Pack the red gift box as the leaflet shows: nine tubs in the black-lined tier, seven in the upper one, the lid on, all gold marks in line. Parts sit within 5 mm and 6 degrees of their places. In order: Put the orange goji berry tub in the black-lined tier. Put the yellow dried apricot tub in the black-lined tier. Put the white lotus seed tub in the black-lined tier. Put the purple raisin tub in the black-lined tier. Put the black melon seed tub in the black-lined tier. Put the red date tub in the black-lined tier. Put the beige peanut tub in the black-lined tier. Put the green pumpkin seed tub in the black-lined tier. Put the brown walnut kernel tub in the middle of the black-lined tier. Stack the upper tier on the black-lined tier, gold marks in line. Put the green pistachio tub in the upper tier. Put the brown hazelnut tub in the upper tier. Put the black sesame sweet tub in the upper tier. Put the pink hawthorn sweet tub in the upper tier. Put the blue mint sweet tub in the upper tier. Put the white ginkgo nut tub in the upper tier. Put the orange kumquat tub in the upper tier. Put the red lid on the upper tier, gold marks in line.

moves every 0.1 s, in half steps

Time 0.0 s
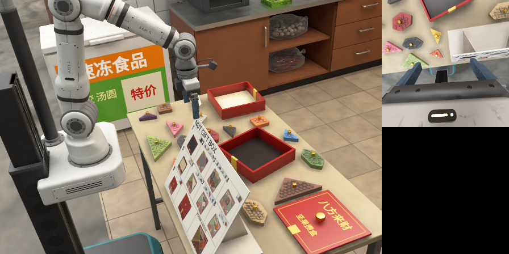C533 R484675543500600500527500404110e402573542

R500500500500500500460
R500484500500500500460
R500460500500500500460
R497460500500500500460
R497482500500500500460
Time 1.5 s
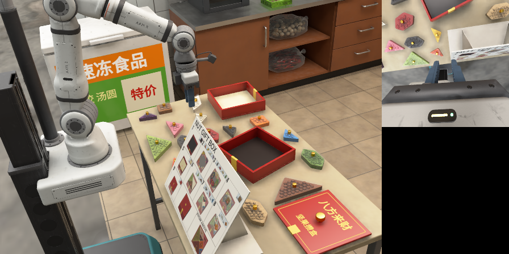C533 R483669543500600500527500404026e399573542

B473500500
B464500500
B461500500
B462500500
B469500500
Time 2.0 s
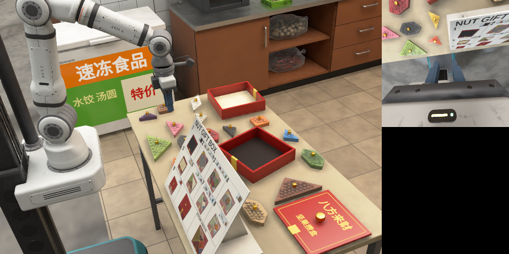C533 R465669538500600500527500404026e381573537

B481500500
hold
hold
hold
hold
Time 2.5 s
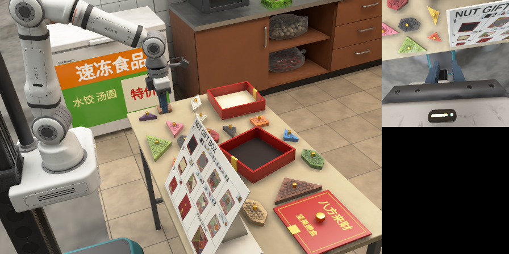C533 R462669537500600500527500404026e377573536

hold
hold
R500504500
R500516500e500516500
R500530500e500532500
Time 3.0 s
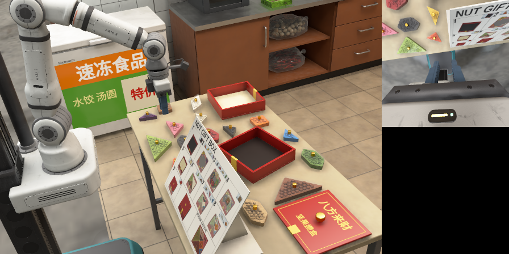C533 R462672537500600500527500404026e377574536

R500534500e497538500
R500524500e497530500
R500512500
hold
hold
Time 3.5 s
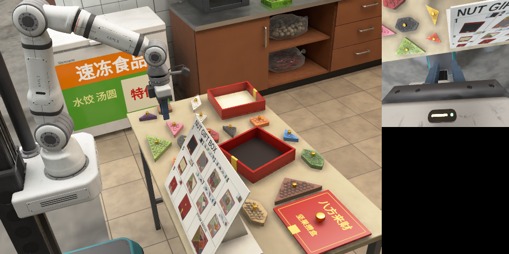C533 R462676537500600500527500404026e377580536

hold
hold
R490524518500482500500
R480552538500462500500
R471576554500442500500
R469592563500430500500
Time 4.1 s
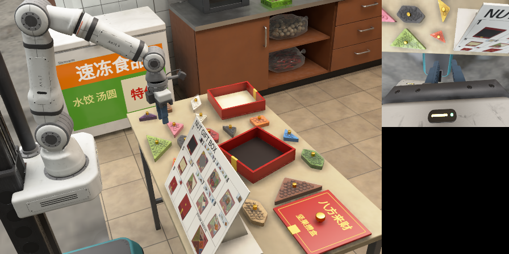C533 R459684542500600500545500411026e379580537

R482604557500432500500
R502610545501438498500
R524612527501450498500
R538606510500462500500
R540584502500472500500
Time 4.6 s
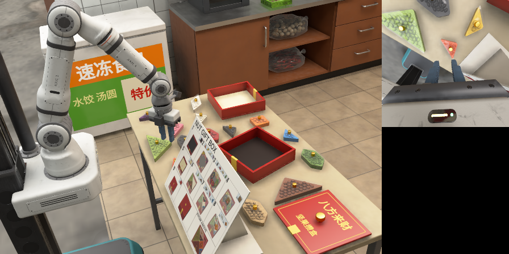C533 R460715554500600499587500451026e401586543

R533560498501482498500
R515530497501492498500
R505508497
hold
hold
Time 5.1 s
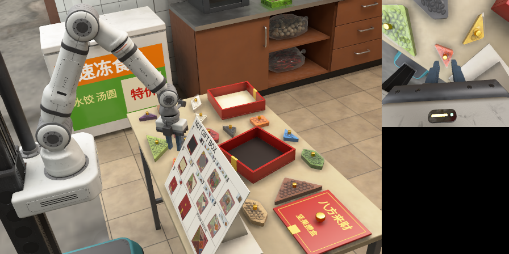C533 R464723554500600500591500459026e409590544

R498526499
R495552496
R497560497500502500500
R498552499
R497538500
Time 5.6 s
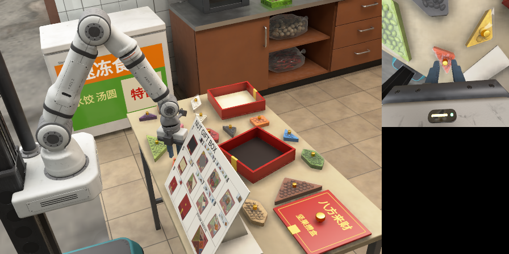C533 R464735553500600500591500458026e418595546

R500526500
R500512500
hold
hold
R498500499500500500473
hold
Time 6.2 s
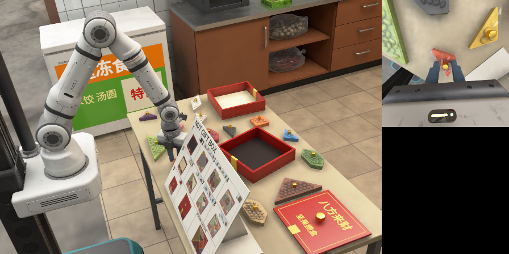C533 R464738553500600500591500458026e421597546

R500500500
hold
hold
hold
hold
hold
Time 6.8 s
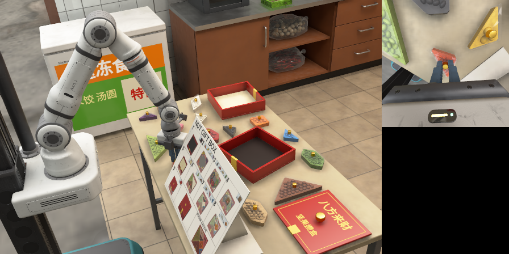C533 R464738553500600500591500458012e421597546

R499466502
R502432504500506500500
R510418513500530500500
R521424525502556501500
R531444535502572501500
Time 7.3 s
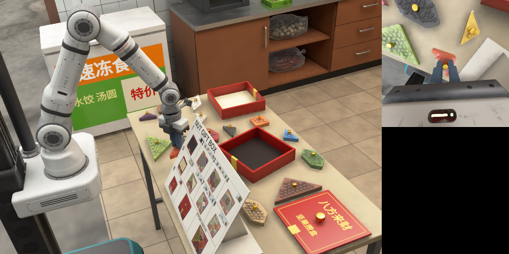C533 R467721557500600500575500434012e410590545

R534468541500580500500
R537486543500582500500
R538496542500582500500
R538500536501582498500
R539500532501582498500
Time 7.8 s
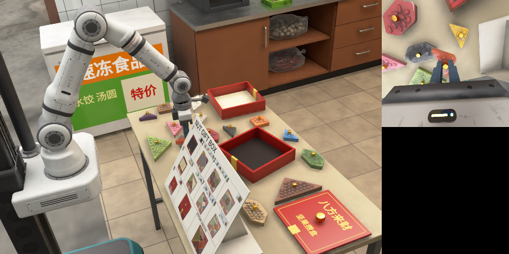C533 R476718567500600499515499401012e413593550

R540500527503582500500
R542500521502582501500
R544500515500582500500
R545500511500582500500
R547498505501580498500
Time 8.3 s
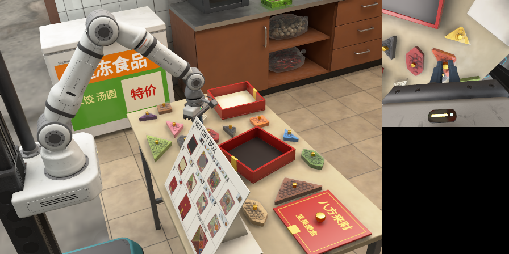C533 R489718572500600499436499423012e421598553

R547498499501580498500
R548500492500582500500
R549500488500582500500
R549500481500582500500
R549500475498582499500
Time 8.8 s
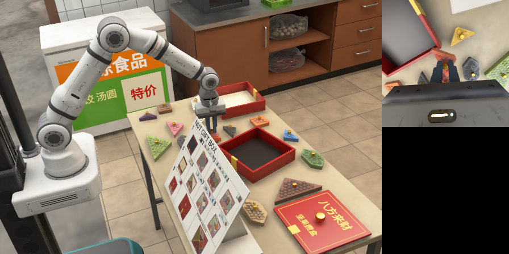C533 R501718570499600500402499482012e429604552

R552500470498582499500
R554504469500580500500
R548512470501570498500
R539518475501556498500
R523512485498532499500
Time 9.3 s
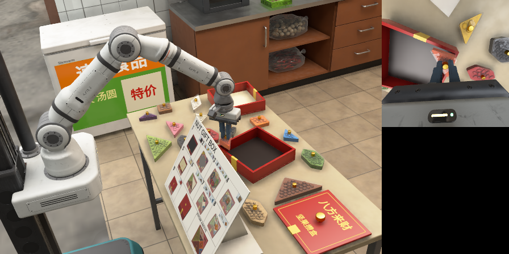C533 R515721562499600500414500551012e437612549

hold
hold
hold
R500500500
hold
R502504501502500501500
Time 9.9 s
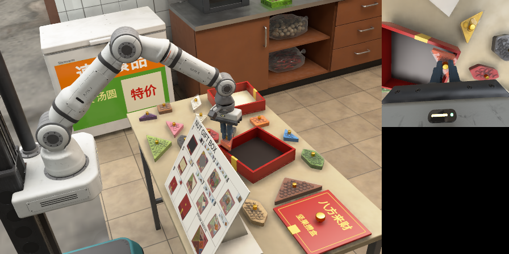C533 R515721562500600499415500552012e438612549

R504510501
R503520500502502501500
R499530502
R497536500
R500536500
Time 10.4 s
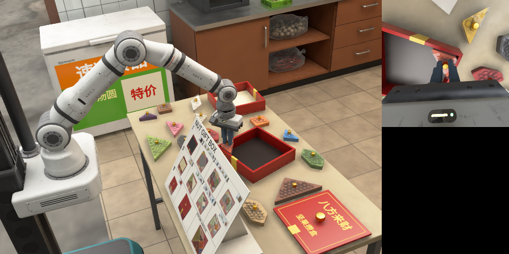C533 R515729562499600500415499553012e441616549

R500532500
R500528500
R497524500
R494518501
R494512501
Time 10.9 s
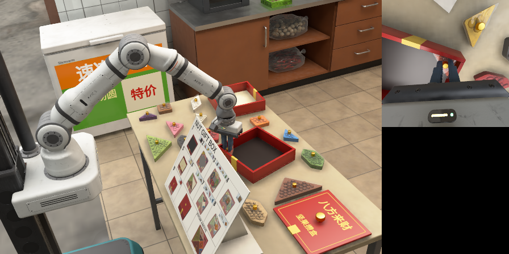C533 R515735562499600500415499553012e443619550

R496508502
R497510500
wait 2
R497492500
R497474500
R497450500
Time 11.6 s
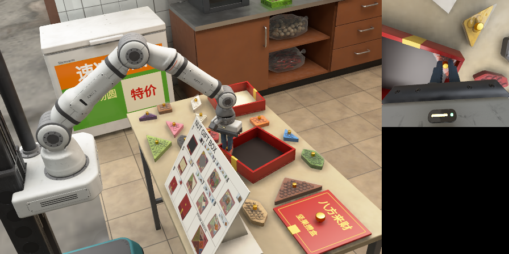C533 R515733562499600500415499553012e442618550

R497440500
R498448499
R500462500
R500478500
hold
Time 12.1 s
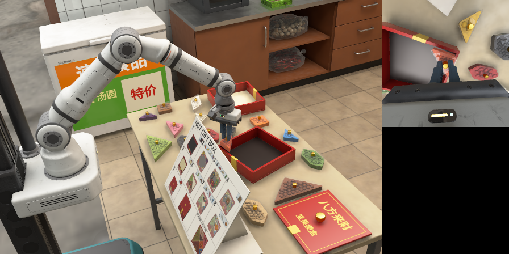C533 R515722562499600500415499553012e438613549

hold
hold
R504500498500498500500
R507502498
R504504498501498498500
R500508500
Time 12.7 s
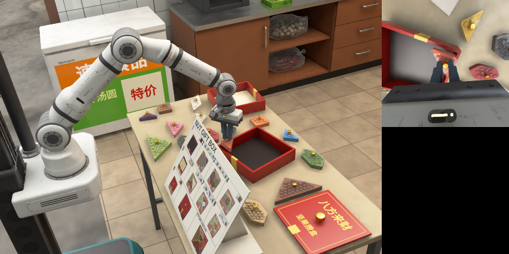C533 R516722562499600500414499552012e439613549

R498518499
R500532500
R500536500
R497534500
R498530499
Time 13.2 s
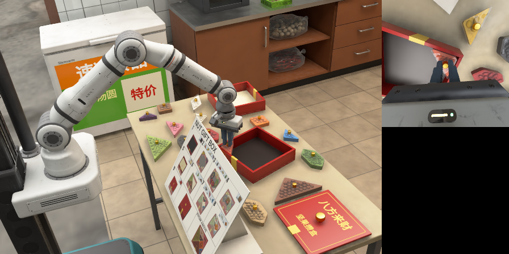C533 R515730562499600500414499551012e441616549

R500528500
R497522500
R493514502
R494508501
R497506500
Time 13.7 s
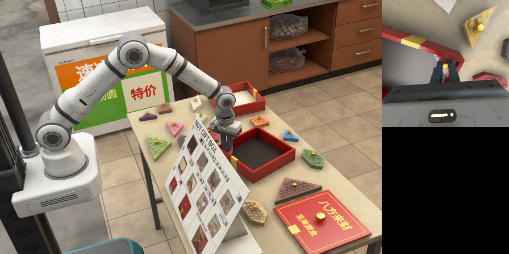C533 R514735562500600501414499551012e443618550

hold
hold
R500504500499500502510
R500504500499500502507
hold
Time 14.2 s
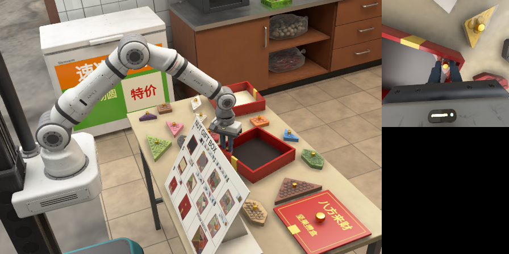C533 R515736562499600500414499551022e443619550

hold
R498494499
R498472499
R493446499500498500508
R467430496492484504500
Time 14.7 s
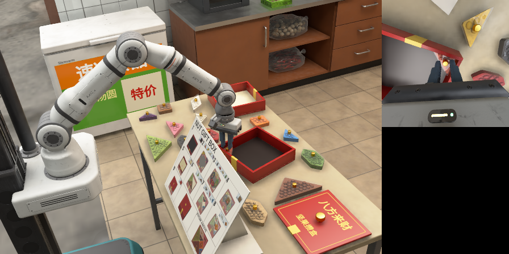C533 R514732562499600500414499551019e441616549

R437434492484470507500
R414458489478462508500
R405486487478460508500
R422506491482468506500
R448514494489480504500
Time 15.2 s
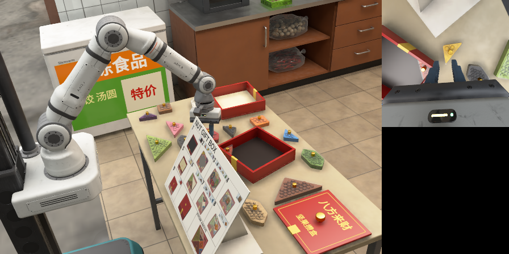C533 R493721559496598482402500522027e427603552

R475512495493492502500
R491504498497498500500
hold
hold
R501528496
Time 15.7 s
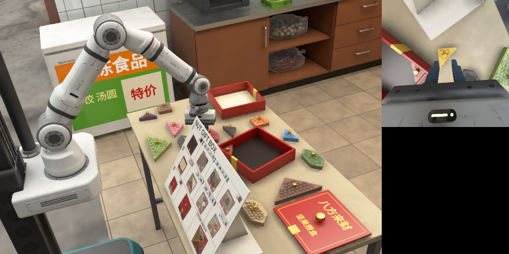C533 R490723559496598479402500518027e426602553

R502554491502500501500
R502562488
R499552489
R498538490
R499524494
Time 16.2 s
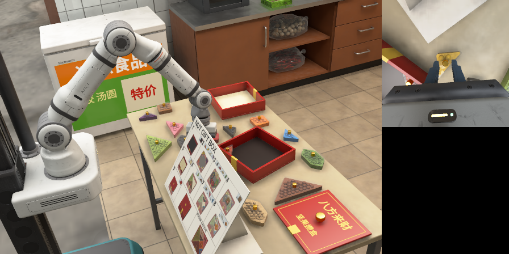C533 R490736556496598480402499518027e433609553

R500512497
hold
hold
R500500500500500500473
hold
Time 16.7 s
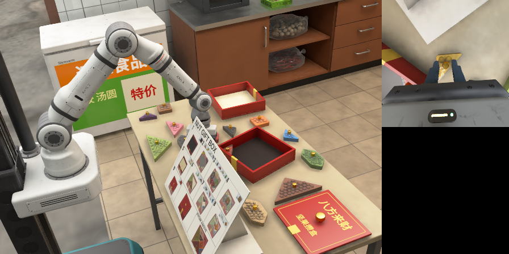C533 R490738556496598480402500518025e434609553

hold
hold
hold
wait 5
R497498500
hold
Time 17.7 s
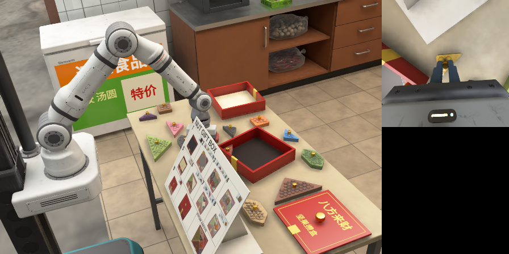C533 R490738556496598480402499518012e434609553

hold
hold
R500466500
R504432501
R519412508
R540414517500492500500
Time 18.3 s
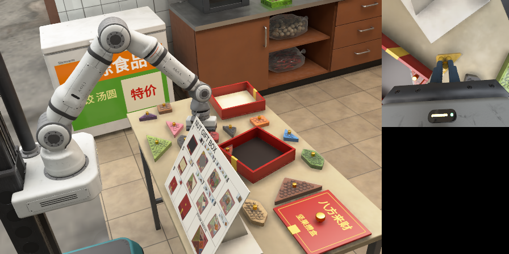C533 R492726557496598480402500518012e429604552

R563442528500464500500
R574474532500434500500
R574494532500420500500
R568498530498418499500
R563498528500418497500
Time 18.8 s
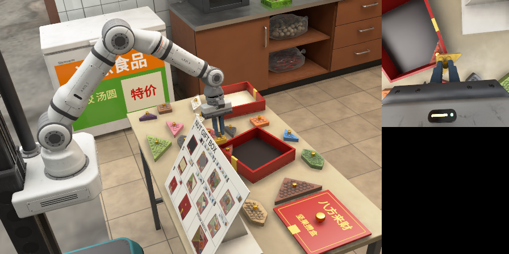C533 R510718565507598481407499462012e432608555

R558498527501420498500
R557498526500420500500
R554500526498418499500
R553500527500418497500
R551500526501418498500
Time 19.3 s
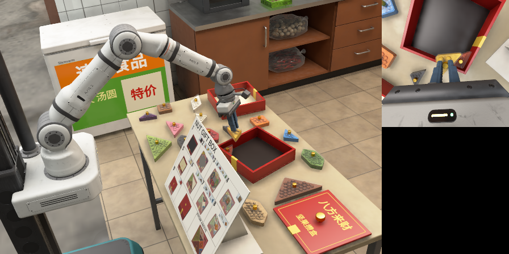C533 R525718572519598491460499409012e437613556

R553500527500418500500
R554502529500420500500
R560504531501420498500
R562504532501420498500
R556510530501430498500
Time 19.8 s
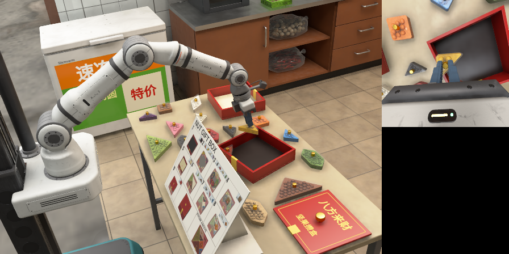C533 R539718579520598506526500404012e446625556

R547514525500446497500
R527510514498470499500
hold
hold
hold
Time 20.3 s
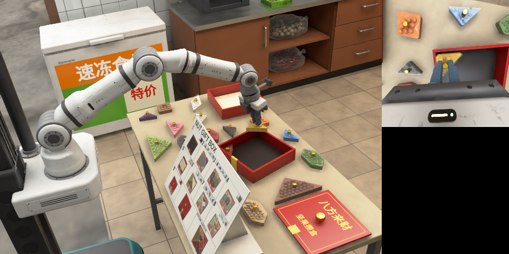C533 R547721583517598511556500417012e451634557

R500512500
R499524502502500501500
R499530502
R500530500
R498530499
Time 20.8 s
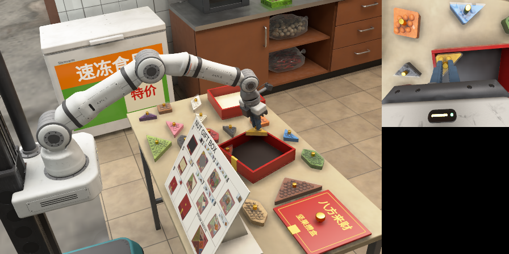C533 R547727584517598512556501417012e453637557

R500530500
R500530500
R499528502
R499522504
R501514506
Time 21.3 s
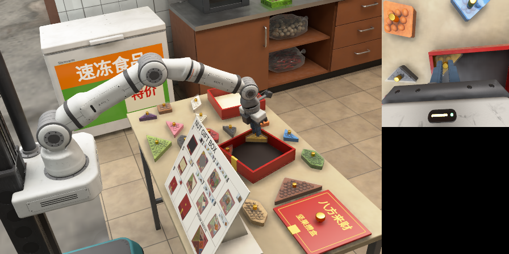C533 R547734584517598512556501417012e454640558

R500510503
R500506500
hold
hold
R500502500500500500510
R500502500500500500507
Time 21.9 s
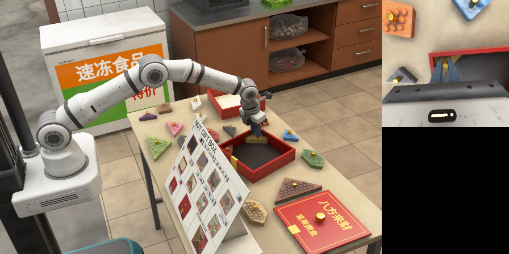C533 R547736584517598512556500417012e455641558

hold
hold
R499480502
R499450502
R497418500500498500508
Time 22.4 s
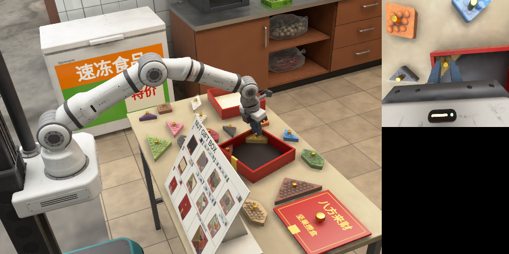C533 R547732585517598512556501417019e454639558

R493394502499494502500
R485382506497490503500
R474382513496488505500
R458392523495486506500
R437410533495486506500
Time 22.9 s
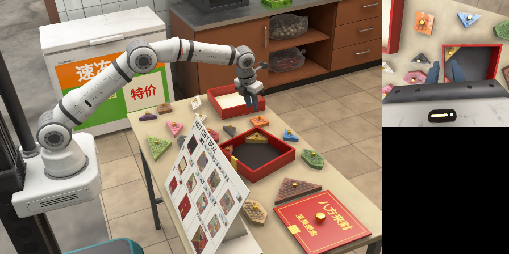C533 R543704587514598511562500422027e446625558

R416440545495486506500
R402474554495488506500
R406502552496490505500
R422516542497492503500
R450516526497496503500
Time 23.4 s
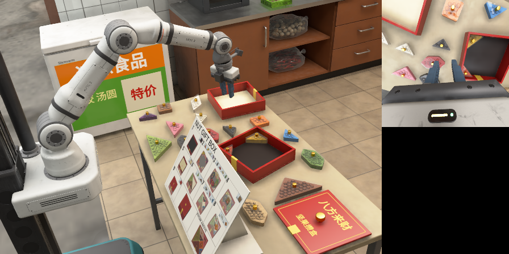C533 R519696600508599508571500430027e431610563

R478508511
hold
R501500498
hold
hold
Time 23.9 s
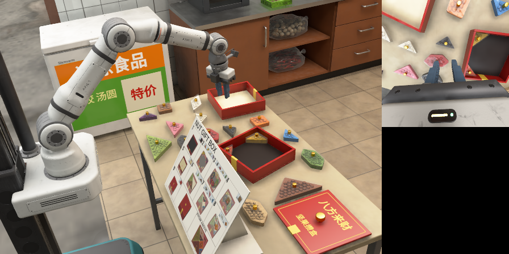C533 R516697602507599507572500430027e430609564

B499500499
B496500490
B491500474
R500498497 B485500453
B481500436
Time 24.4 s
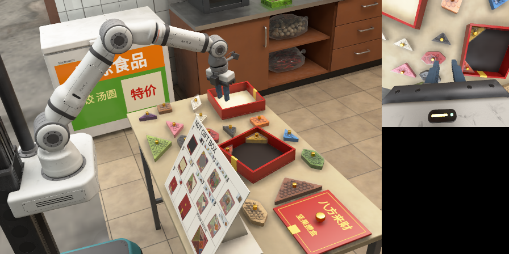C533 R516697596507599507569500428027e428609560

R500500497 B478499424
R500500497 B478498415
B481497414
B486495423
B491495439
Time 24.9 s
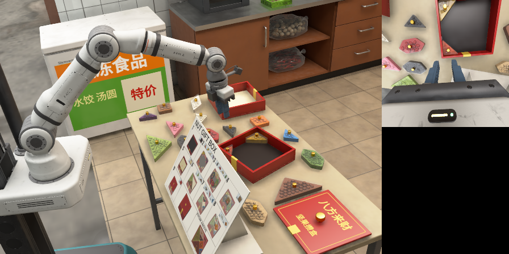C533 R513697562509599506554500416027e421609544

B498494454
R502500501 B508492462
B518492462
B527492458
B535491456
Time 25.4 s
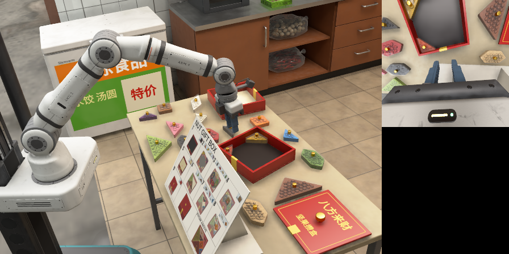C533 R521696537510599504542500409027e428609532

B540491452
B542490450
B540490451
B536488459
B530486471
